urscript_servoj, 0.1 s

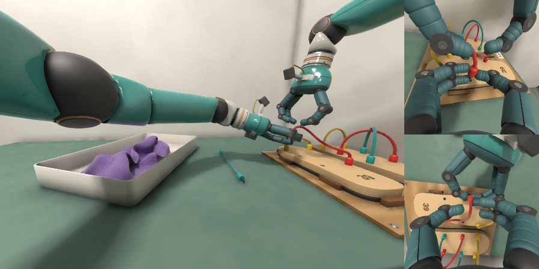R joints 121 66 -101 76 124 -77 10, 580 -230 111, -6 22 -97, 95 32 2, 24, tips 0 -21 130, 12 19 130, -12 20 130. L joints 94 14 -58 43 -47 52 -155, 574 -232 71, -11 -94 -33, -97 4 22, 6, tips 0 13 129, 12 -10 130, -12 -10 130. Torso joints 422. Base. Camera 194 5 161, 98 5 -20, 6 -100 0
servoj([2.1175, 1.1494, -1.7612, 1.3233, 2.1697, -1.3421, 0.1743]) # right
rq_move(207) # right
set_thumb([0.000, -0.021, 0.130]) # right
set_index([0.012, 0.019, 0.130]) # right
set_middle([-0.012, 0.020, 0.130]) # right
servoj([1.6327, 0.2358, -1.0199, 0.7557, -0.8126, 0.9089, -2.7082]) # left
rq_move(242) # left
set_thumb([0.000, 0.013, 0.129]) # left
set_index([0.012, -0.010, 0.130]) # left
set_middle([-0.012, -0.010, 0.130]) # left
set_torso([0.422])
set_base([0.000, 0.000, 0.0000])

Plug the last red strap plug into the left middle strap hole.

servoj([2.0994, 1.1441, -1.7605, 1.3350, 2.1605, -1.3196, 0.1829]) # right
rq_move(226) # right
set_thumb([0.000, -0.016, 0.130]) # right
set_index([0.012, 0.015, 0.130]) # right
set_middle([-0.012, 0.016, 0.130]) # right
rq_move(255) # left
set_thumb([0.000, 0.010, 0.128]) # left
set_index([0.012, -0.007, 0.129]) # left
set_middle([-0.012, -0.007, 0.129]) # left
set_base([0.000, 0.000, -0.0001])
